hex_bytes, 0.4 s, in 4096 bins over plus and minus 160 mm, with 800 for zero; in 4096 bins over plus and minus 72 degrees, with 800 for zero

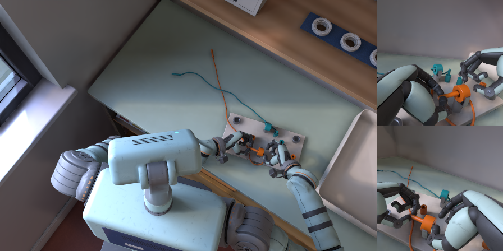R 267 1279 344, -57 79 21, 34 -1 94, 8, tips 14 25 91, 15 54 92, 5 36 62. L 224 1295 364, 78 55 -31, -42 10 -90, 0, tips 15 -30 90, 16 -45 92, 6 -37 53. Base. Camera 1342, 1 95 33, 100 -1 0

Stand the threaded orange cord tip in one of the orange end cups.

A498BF78280789C7FAE6E80080080080080080080080080082067259B88C71179BFEA800800800800800800800800800800800800
